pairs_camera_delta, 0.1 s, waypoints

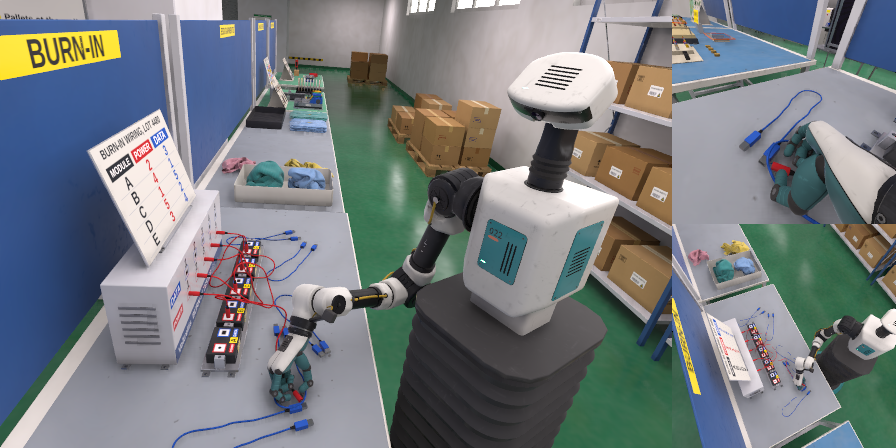R -91 393 915, 23 97 3, -79 21 -57, 10, tips 17 29 106, 18 65 108, 6 43 75, -10 40 66, -22 39 60. Base. Camera 1619, 8 -89 -44

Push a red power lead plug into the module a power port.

position x=+0 y=+9 z=+4 rotation rx=+0.0 ry=+0.1 rz=+0.0 grip=-1 thumb thumb_x=+0 thumb_y=+0 thumb_z=+0 middle middle_x=+0 middle_y=+0 middle_z=+0 ring ring_x=+0 ring_y=+0 ring_z=+0 little little_x=+1 little_y=-1 little_z=-1 | base forward=+0 left=+0 turn_left=+0.0
